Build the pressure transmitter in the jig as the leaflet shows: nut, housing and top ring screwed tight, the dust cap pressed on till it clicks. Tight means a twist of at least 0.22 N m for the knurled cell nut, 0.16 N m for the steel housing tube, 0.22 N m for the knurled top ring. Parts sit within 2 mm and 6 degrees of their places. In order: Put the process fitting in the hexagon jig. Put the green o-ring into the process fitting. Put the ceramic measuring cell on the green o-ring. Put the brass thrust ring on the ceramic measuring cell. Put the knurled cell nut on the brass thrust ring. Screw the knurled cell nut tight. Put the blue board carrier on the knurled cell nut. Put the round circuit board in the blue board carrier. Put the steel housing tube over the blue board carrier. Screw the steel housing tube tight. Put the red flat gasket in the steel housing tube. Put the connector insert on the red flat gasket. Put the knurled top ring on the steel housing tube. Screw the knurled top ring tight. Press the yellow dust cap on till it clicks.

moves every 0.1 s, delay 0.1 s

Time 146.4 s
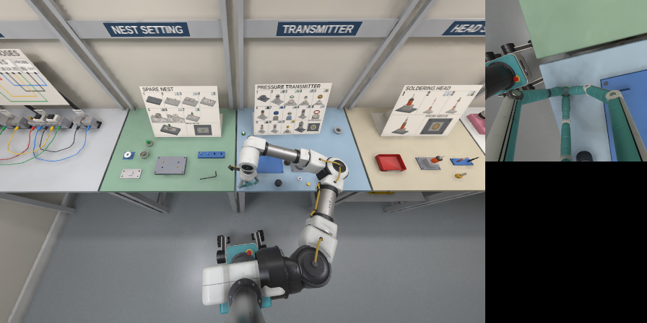C564 R501722331500600500569500573009t500489699i510505699m490505699e588664322

R505483501
R514476504
R530472510
R546471517e541482477
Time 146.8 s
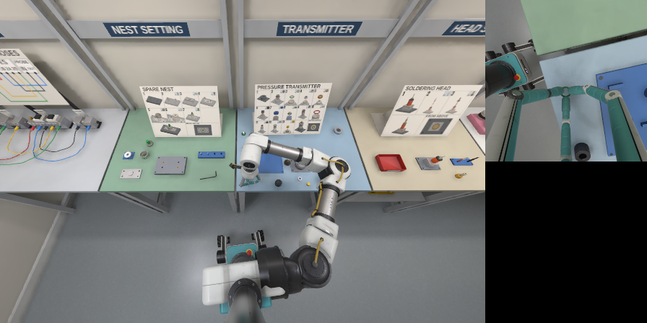C564 R506716332500600500569500573009t500489699i510505699m490505699e592661321

R559473521
R567476524
R570480525
R572484526
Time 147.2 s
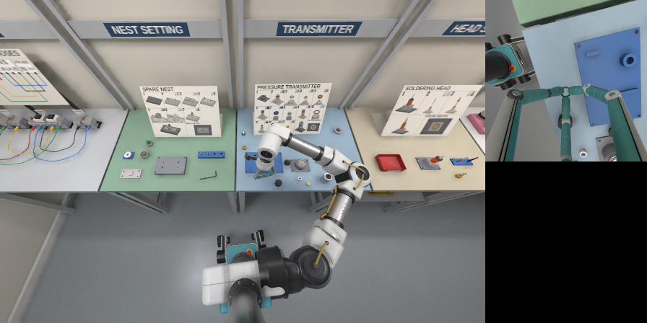C564 R526708340499600500569500573009t500489699i510505699m490505699e608656310

R572487526500500499500
R573490526
R573493526
R573495526
